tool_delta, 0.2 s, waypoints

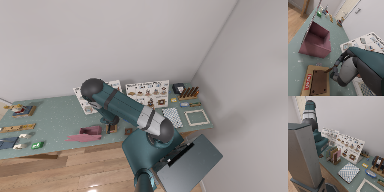R -339 870 283, -6 100 2, -92 -7 39, 0, tips 18 36 106, 19 55 107, 6 45 64. Base. Head -32 56. Camera 948, 0 83 56, 100 0 0

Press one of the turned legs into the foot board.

R500500506500500500500t501507497i501494497m500500500 B500500500
